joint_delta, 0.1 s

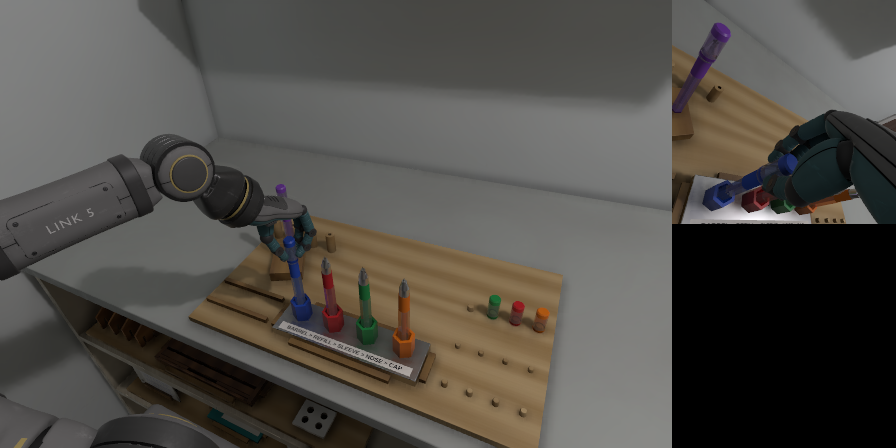R joints 67 -67 69 130 52 52 10, 400 93 963, 3 -2 -100, 86 -50 3, 9, tips 12 28 104, 20 51 105, 5 49 105. Torso joints 492. Base. Camera 23 -215 1354, 69 42 -59, 46 -89 -9

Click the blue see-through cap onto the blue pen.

R500500508504504495501491t502517493i498490497m500492497 B500500500
